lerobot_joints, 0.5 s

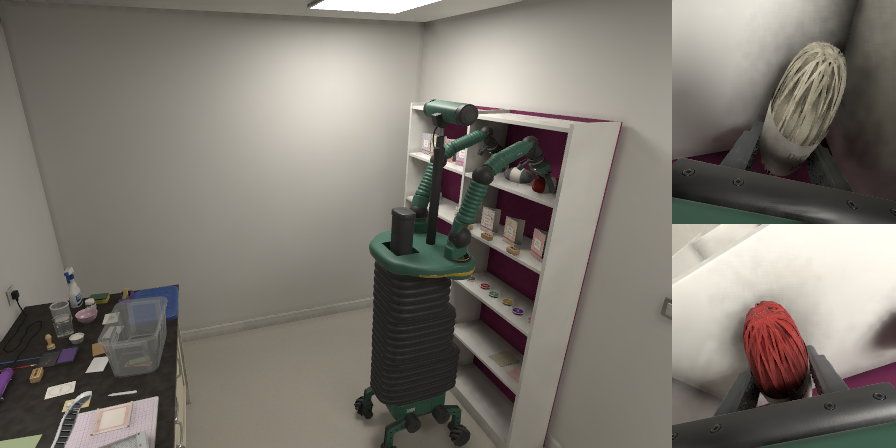R joints 66 9 79 70 -22 77 23, 537 -223 687, 52 -12 -84, 24 97 1, 53. L joints 29 21 50 52 -29 77 -10, 620 218 697, 60 8 -80, 25 93 28, 52. Torso joints 877. Base. Camera -1108 -1712 1210, 31 88 -35, 94 -33 1
{"right_j1.pos": 65.6, "right_j2.pos": 9.4, "right_j3.pos": 78.6, "right_j4.pos": 70.2, "right_j5.pos": -21.8, "right_j6.pos": 77.4, "right_j7.pos": 23.4, "right_grip.pos": 48, "left_j1.pos": 29.2, "left_j2.pos": 21.4, "left_j3.pos": 49.6, "left_j4.pos": 52.0, "left_j5.pos": -29.2, "left_j6.pos": 77.4, "left_j7.pos": -9.8, "left_grip.pos": 47, "t1.pos": 876.6, "forward.pos": 0.0, "left.pos": 0.0, "turn_left.pos": 0.0}

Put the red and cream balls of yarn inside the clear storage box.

{"right_j1.pos": 84.2, "right_j2.pos": -4.2, "right_j3.pos": 77.8, "right_j4.pos": 69.9, "right_j5.pos": 3.6, "right_j6.pos": 79.8, "right_j7.pos": 1.6, "right_grip.pos": 40, "left_j1.pos": 43.8, "left_j2.pos": 0.7, "left_j3.pos": 50.1, "left_j4.pos": 69.5, "left_j5.pos": -11.6, "left_j6.pos": 69.5, "left_j7.pos": -11.0, "left_grip.pos": 40, "t1.pos": 876.7, "forward.pos": -0.1, "left.pos": 0.0, "turn_left.pos": 0.0}
